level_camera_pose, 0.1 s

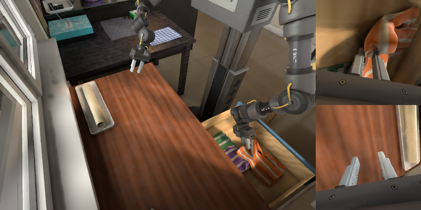R -141 665 850, -36 85 -39, -76 -51 -41, 39. L 493 913 474, 29 79 -55, 36 -62 -70, 17. Camera 1606, -1 76 65, 100 1 0
R465666462464585461424449459039 L623728368529579445536438430017

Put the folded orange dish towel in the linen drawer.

L623726369529579445536438430017
